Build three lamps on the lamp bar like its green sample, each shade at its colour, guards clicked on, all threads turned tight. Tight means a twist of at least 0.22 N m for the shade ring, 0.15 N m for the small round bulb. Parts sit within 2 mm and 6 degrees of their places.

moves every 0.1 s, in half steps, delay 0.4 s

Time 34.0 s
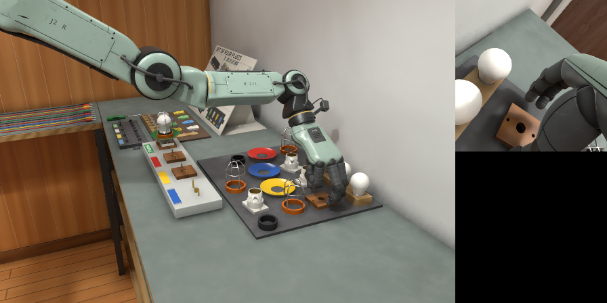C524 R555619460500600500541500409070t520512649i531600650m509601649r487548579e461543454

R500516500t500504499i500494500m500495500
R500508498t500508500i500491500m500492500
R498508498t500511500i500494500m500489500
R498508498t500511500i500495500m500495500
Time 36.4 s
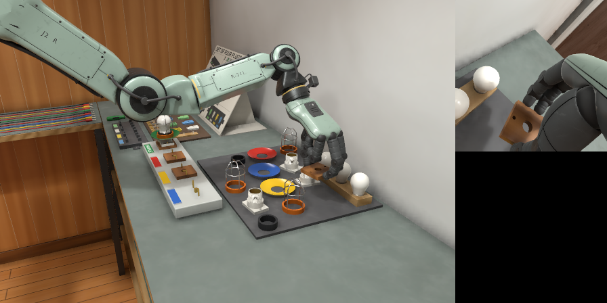C524 R551600461500600500559500419054t520517649i531590650m508590650r487552568e451555450

R419498507500460500500
R411504506500456500500
R401506508500452502500
R391506509500446502500
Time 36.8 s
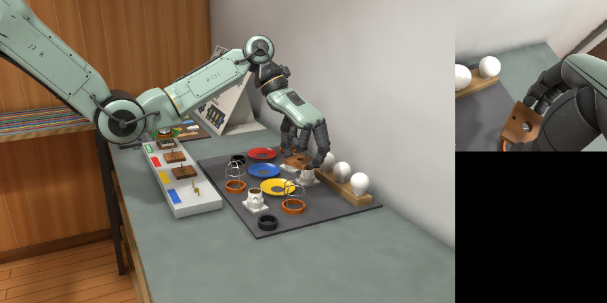C524 R538596462500600500577500437054t520517649i531590650m508590650r487552568e437567446

R383508511500442502500
R377508512500438502500
R375508512502438502500
R375512510502438502500
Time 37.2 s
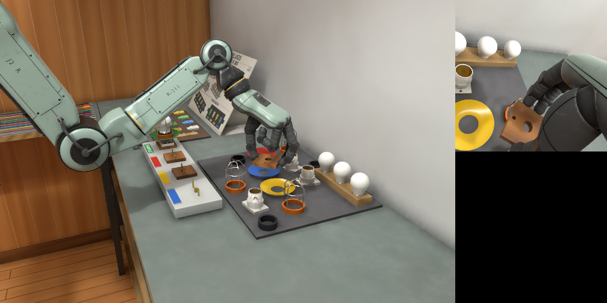C524 R517597464501600500595499468054t520517649i531590650m508590650r487552568e417579438

R395528507500448502500
R419548507500462502500
R452556505502476504500
R478552503502488504500
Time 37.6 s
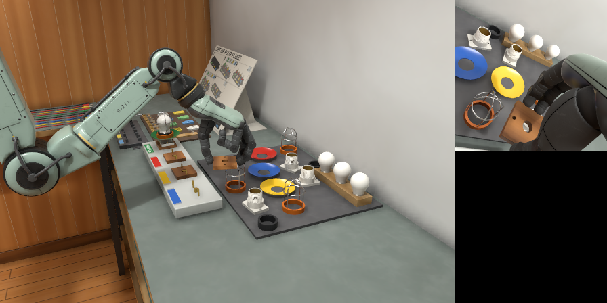C524 R487599467501600499598499519054t520517649i531590650m508590650r487552568e393585427

R494534500
R498514500
hold
Rt499509499m501495499
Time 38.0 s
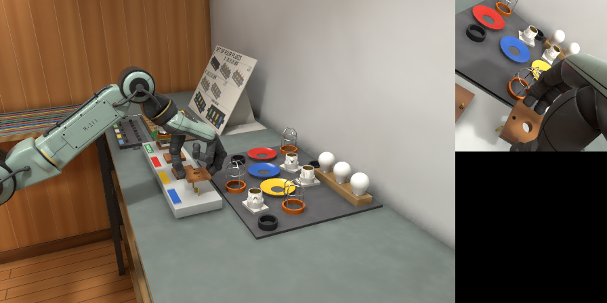C524 R478609467500600500594500534054t520517649i531590650m508590650r487552568e379585420

hold
R500502500500498500500
R500504500500494500500
R500508500
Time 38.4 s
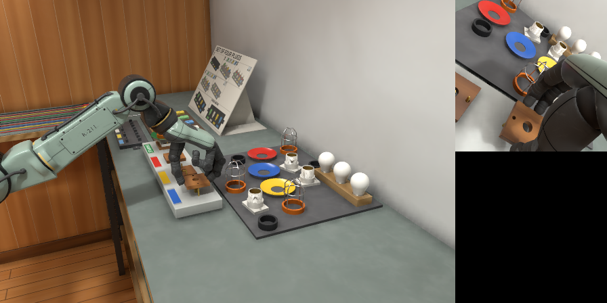C524 R478611467500600500594500534054t520517649i531590650m508590650r487552568e379585420

R500510500
R500510500
R500510500
R500512500
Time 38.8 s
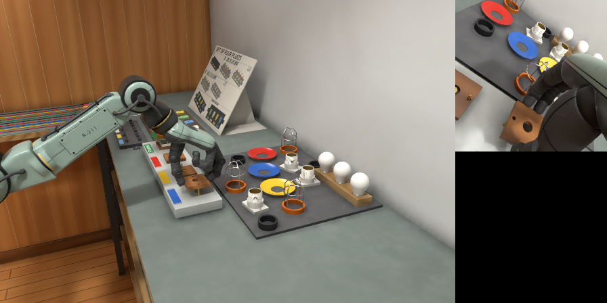C524 R478612468500600500593500537054t519517649i531590650m509590650r487552568e378585420

R500512500
R502510500
R502510500
R500510500
